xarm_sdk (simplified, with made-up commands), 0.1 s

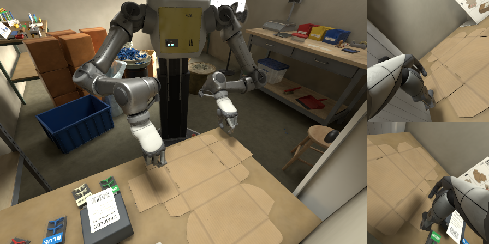R 714 -206 139, -16 -13 -98, 86 46 -20, 27, tips 15 20 122, 17 81 124, 6 47 80, -11 44 71. L 564 133 78, 27 6 -96, -95 -17 -28, 27, tips 15 -21 122, 17 -81 123, 6 -47 80, -11 -43 72. Base. Camera 1121 -200 618, -76 18 -63, 20 98 3
right.set_servo_cartesian([713.7, -206.5, 139.1, -168.2, 1.8, 118.6])
right.set_gripper_position(222)
right.move_thumb(14.8, 20.5, 121.7)
right.move_index(17.0, 80.8, 123.7)
right.move_middle(6.5, 46.6, 80.4)
right.move_ring(-10.7, 43.6, 71.0)
left.set_servo_cartesian([564.0, 133.1, 78.2, -163.9, 0.4, -79.8])
left.set_gripper_position(218)
left.move_thumb(14.8, -20.9, 122.4)
left.move_index(16.7, -80.5, 123.2)
left.move_middle(6.3, -46.8, 79.8)
left.move_ring(-10.8, -43.2, 71.9)
base.move(0.0, 0.0, 0.0)

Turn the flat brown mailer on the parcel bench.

right.set_servo_cartesian([703.3, -210.9, 128.2, -164.2, 0.1, 116.3])
right.set_gripper_position(224)
right.move_thumb(14.7, 20.5, 121.7)
right.move_index(17.0, 80.9, 123.8)
right.move_ring(-10.7, 44.2, 71.6)
left.set_servo_cartesian([564.0, 132.9, 78.2, -163.9, 0.4, -79.8])
left.set_gripper_position(222)
left.move_thumb(14.4, -21.3, 122.7)
left.move_index(16.6, -80.7, 123.0)
left.move_middle(6.3, -46.8, 80.2)
left.move_ring(-10.7, -43.2, 71.8)
base.move(0.0, 0.1, 0.0)
